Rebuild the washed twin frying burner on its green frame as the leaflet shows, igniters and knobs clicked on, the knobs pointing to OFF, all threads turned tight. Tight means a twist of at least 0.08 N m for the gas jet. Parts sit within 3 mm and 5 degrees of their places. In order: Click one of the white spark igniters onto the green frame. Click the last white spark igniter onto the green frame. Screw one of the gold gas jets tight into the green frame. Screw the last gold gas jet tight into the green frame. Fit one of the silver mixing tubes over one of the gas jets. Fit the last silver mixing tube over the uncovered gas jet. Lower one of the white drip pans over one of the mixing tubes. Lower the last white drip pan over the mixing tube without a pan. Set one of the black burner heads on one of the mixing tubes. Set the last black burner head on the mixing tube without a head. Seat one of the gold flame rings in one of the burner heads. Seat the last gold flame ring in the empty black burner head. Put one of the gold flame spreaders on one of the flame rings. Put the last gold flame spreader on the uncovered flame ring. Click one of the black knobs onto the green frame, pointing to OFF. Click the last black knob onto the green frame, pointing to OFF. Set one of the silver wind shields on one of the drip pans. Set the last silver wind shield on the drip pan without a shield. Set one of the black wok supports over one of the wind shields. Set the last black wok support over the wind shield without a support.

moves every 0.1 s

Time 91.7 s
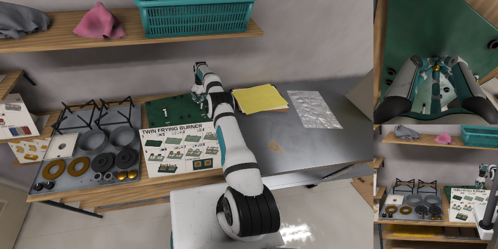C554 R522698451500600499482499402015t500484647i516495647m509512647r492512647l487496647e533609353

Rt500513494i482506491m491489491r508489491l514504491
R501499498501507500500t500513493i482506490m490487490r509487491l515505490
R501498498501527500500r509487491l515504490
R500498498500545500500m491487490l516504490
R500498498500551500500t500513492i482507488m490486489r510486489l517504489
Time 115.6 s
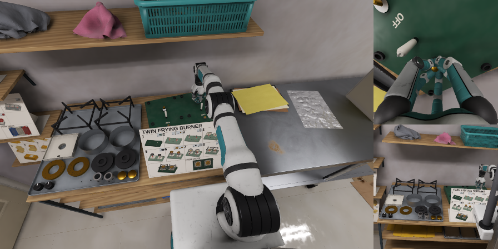C554 R523699451500600499483501598009t500487647i506489645m512500643r502512644l487507643e533609353

R501497498500530500500t501524483i479527477m473493483r498466479l532479479
R501497499500521500500t500523485i479528477m473496486r497464478l533477478
R502497499501514500500i474516477m475502491r498467480l534478478
R502499498500496500500i474515477m480487482r494476488l533483478
Rt501522484r493472486l535477477
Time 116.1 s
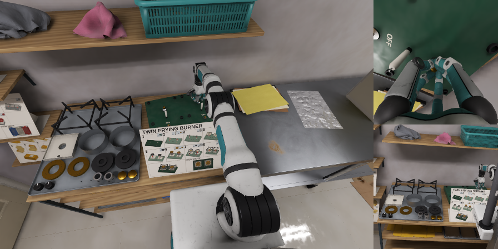C554 R522699451500600499512501599006t500488646i506491645m509499642r503511644l485508644e534609353

R503499497t500522484r494477489l535482477
Rr494476489l534483478
hold
R503499497500503500500
R503499497500514500500
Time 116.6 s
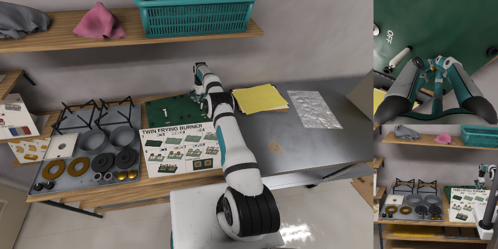C554 R522699451500600499511501599007t500487646i506489645m509498641r503511644l486507644e533609353

R503499497500521500500
R503499496500514500500l534483478
Rr493478490
hold
hold
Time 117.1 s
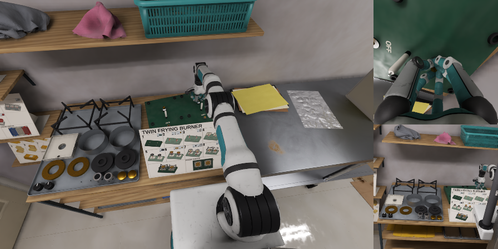C554 R522699451500600499531501595007t500487646i506489645m510498641r505510643l487508643e533609353

R502499496500512500500
R502499496500525500500r491478491
R502499496500529499500
R502499496500530499500l531480480
R502499495499530500500r490479491
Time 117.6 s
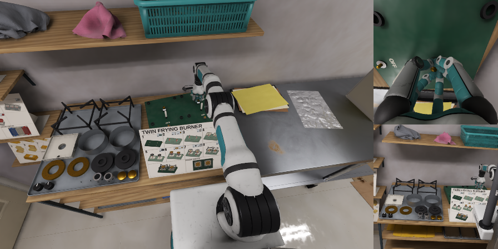C554 R522699451501600500570500571008t500487647i507491645m510498642r506509642l491511640e533609353

R502499495499529500500r505476481l526483484
R502500494500522500500l523491485
R502500494500514500500t500523485
R501500494499510500500r504476483
R501500494499510500500
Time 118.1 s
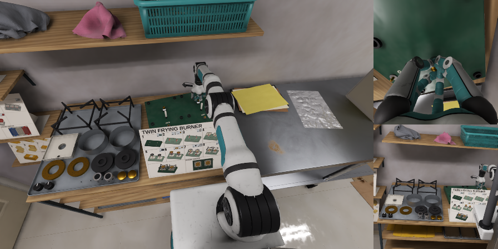C554 R522698451500600500590500544008t500487647i506488645m510497641r507509641l493511639e533609353

R501500494499510500500t500499500i505508502m496512506r487499506l495485507
R501501495499511500500m494509506r488496506l498486508
R500501495499518500500r490495505
R500504494499526500500m495507502r494491503l502488504
R498505494499529500500r496488501l504489505
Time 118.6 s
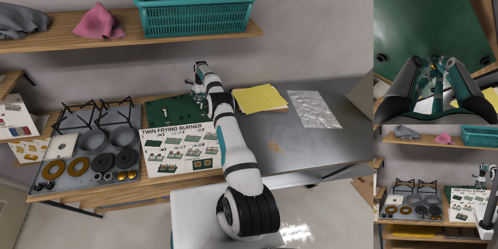C554 R523697452501600500599499510013t500483648i512494648m509505647r501516650l493509643e533610353

R497506494499529500500l504490506
R497506495500529500500t500506497i494504497m493498498r499483496l506490504
R497507495500530500500t500515492i481507488m486487489r506471484l512491492
R497508496499530501500t500523485i471510478m480478478r513460471l521493480
R496507497499529501500t500527483i468512474m477475474r515456466l525494476
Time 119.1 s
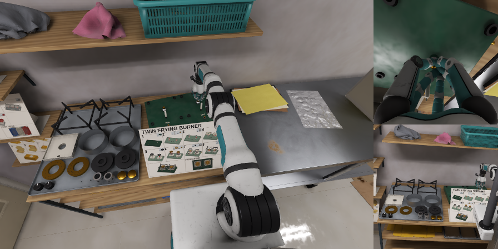C554 R523697452500600500589499455010t500485646i508492646m508503645r505515649l497509642e533609354

R496507496499529500500t500524485i472513477m479479477r513460470l524495480
R495506495500529500500t500518489i479512483m483485484r508466478l519494487
R495505496500529500500t500515492i483511488m486489489r505470484l514492492
R494505496499527500500i484513487r504470483l514492492
R494504496499516500500t500517490i483514486m485489488r504468482l515492491
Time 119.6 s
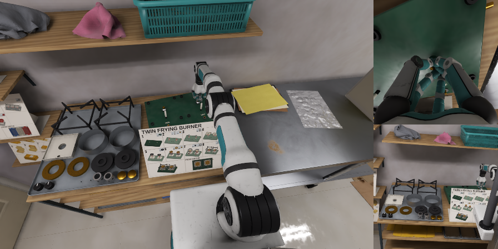C554 R523698452501600499554499416010t500485647i506490645m507500643r509515648l499511640e533609354

R494504496499505501500i482514485m484488487r504467481l515492491
Rt500519489i481514484m484487486r505467480l516492490
Ri480514483m483488486r505466479l517493489
Rt500515492i484509488m488490490r507474484l512498492
Rt500505498i494504497m495497497r502491497l505498498
R494502497t500499500i500501500m500501500r499500499l499500500
R494502496i501501500r498500499
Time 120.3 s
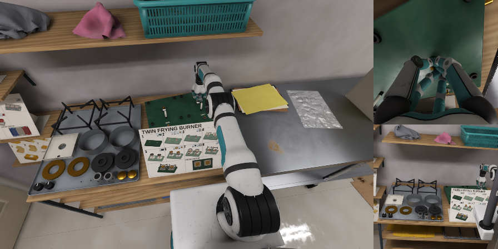C554 R523698452500600499552499415015t500484647i507489646m509500644r511517647l499511639e533610354

R494502496i501501499m500501499r497499498l498499500
Rt500500499i500500498m498500499r497499499l498499501
Rt500498499i500499498m498501499r496500499l496498501
Rt500494499i506500499m501509500r491502500l487493504
Ri508501500m500514501r485501500l479489506
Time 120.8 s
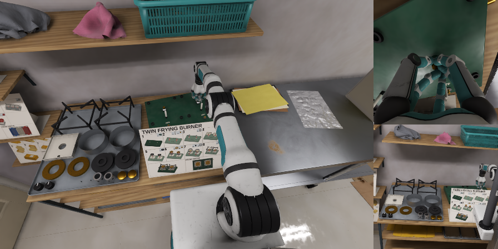C554 R523698451500600499552499415021t500479647i512489645m513504643r506519646l496510637e533609354

Rt500498500i507501501m501516502r486502501l477482509
R498501497t500501500i505503501m502514503r486498501l476480511
R498493497500499500500t500502500m500507502l485484508
R497482497501498500500t500499500i505502501m501503501r493500500l497495502
R490475494501494500500t500495500i507499501m503503501r494504500l500500499
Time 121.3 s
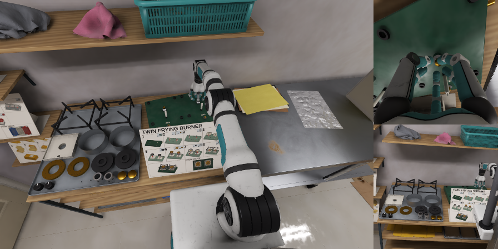C554 R521693450500600500555499416029t500478647i520493647m513520646r489518646l474490648e533605353

R481475491500490500500t500491500i510498500m505505500r493507500l498500499
R471480488500486500500t500489500i511497500m506507500r492508500l493499499
R465486486500484500500t500491500m505507500r494507500l493498500
R462489484500483500500i506498500
R463491482500482501500
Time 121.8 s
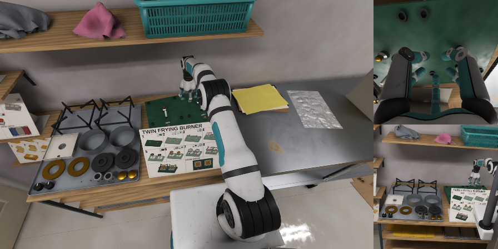C554 R502684444501600500576500436052t500466647i532490647m520528647r480527646l468489647e525592349

R464492482500482501500
R465491482500482500500
R465491481500482500500
R466492480500482500500
R467492480500482501500
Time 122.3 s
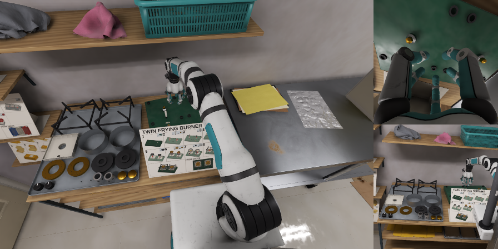C554 R482681434501600500594500466053t500465647i533489646m520528647r480528646l468489647e516583344

R467492479500482501500
R468493478500482500500
R469495477499482500500
R469497477499483500500
R470499477500483500500
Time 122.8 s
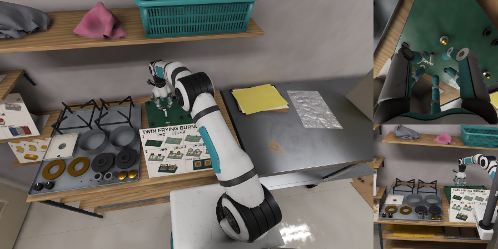C554 R464678422501600500600499500053t500465647i533489646m520528647r480528646l468489647e508578338

R471499476500482501500
R472501474500482501500
R472503474500482500500
R473504474500482500500
R474505473500482500500
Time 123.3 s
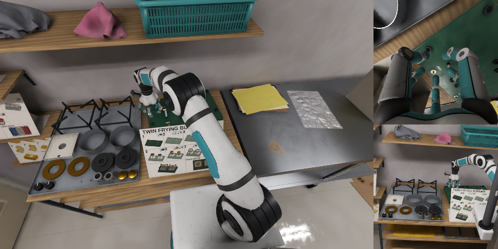C554 R448680408500600500594499535053t500465647i533489646m520528647r480528646l468489647e500575332

R475504472500482501500
R475505471499482501500
R476505471500483500500
R477505471500483500500
R477504470500482500500
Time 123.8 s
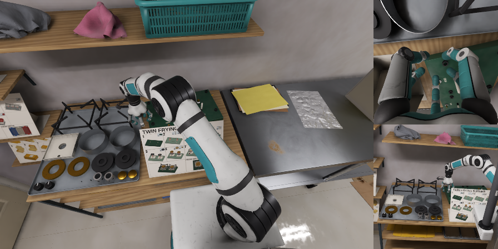C554 R433684393500600500576500565053t500465647i533489646m520528647r480528646l468489647e493573325

R478504469500482500500
R479505468500482500500
R480505467499482501500
R480505467499482501500
R480505467500482500500
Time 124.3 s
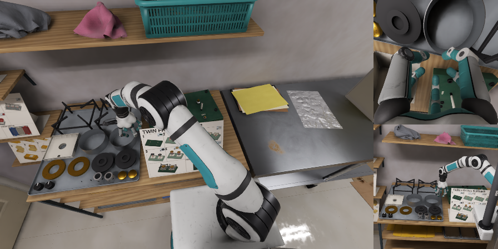C554 R421687375500600500549500587053t500465647i533489646m520528647r480528646l468489647e487571318

R481505465500482500500
R482505464500483500500
R483505464500483500500
R484505464500482501500
R485505463500482501500
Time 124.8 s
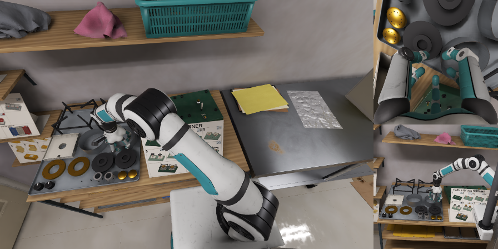C554 R411691356500600500516500599053t500465647i533489646m520528647r480528646l468489647e481570310

R486505462499482500500
R485505461499482500500
R486506461500482500500
R487506461500483500500
R489505462500484500500
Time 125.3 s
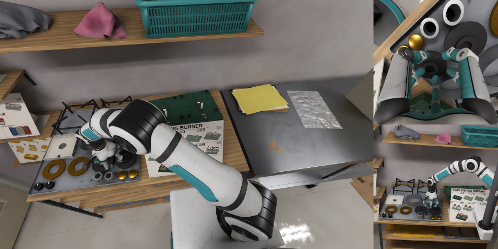C554 R402694335501600500482500598053t500465647i533489646m520528647r480528646l468489647e476569300

R491504465500485501500
R494503473500488501500
R496502481499492500500
R498500490499496500500
R500499497
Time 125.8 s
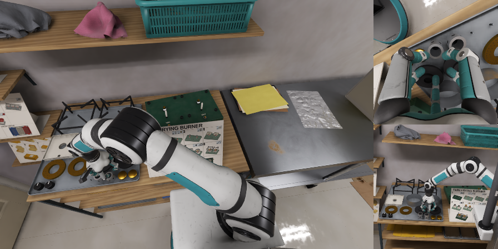C554 R399696324500600500466500594053t500465647i533489646m520528647r480528646l468489647e473569295

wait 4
R502499500
hold
hold
hold
R500508494
